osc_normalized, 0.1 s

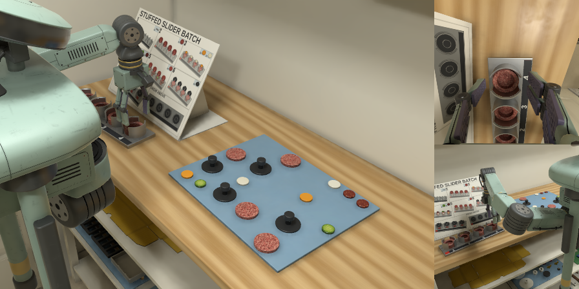R 533 292 81, 0 0 -100, -99 -11 0, 71. Base. Camera -61 -776 757, 54 64 -54, 77 -64 2

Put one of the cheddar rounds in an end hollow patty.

[0.000, -0.151, 0.008, 0.000, 0.000, 0.000, 0.23, 0.000, 0.000, 0.000]
